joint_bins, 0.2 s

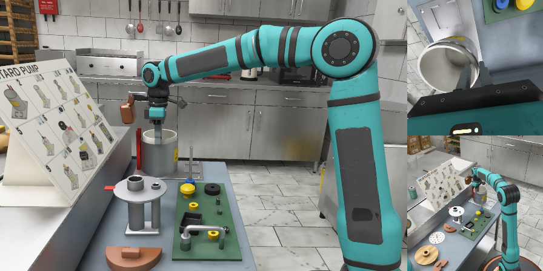R joints 57 11 95 0 74 -38, 439 -586 143, 0 0 -100, 33 94 0, 20. Camera 666 336 469, -38 -87 -31, -92 38 5

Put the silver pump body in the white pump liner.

126 126 126 127 131 130 138
